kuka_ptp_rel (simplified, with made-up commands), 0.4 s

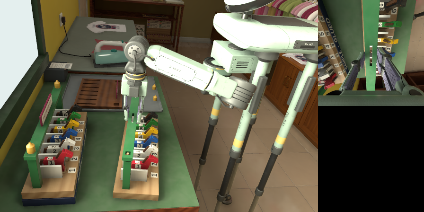R joints -83 109 71 96 69 106 82, 636 249 1015, 0 0 -100, -98 19 0, 30. Torso joints 602. Base. Camera 756 1028 1524, -23 -83 -50, -97 20 10

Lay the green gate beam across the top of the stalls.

PTP_REL {A1 -0.16, A2 -0.75, A3 0.66, A4 0.91, A5 0.66, A6 -0.76, A7 -0.27}
GRIP(18.9)
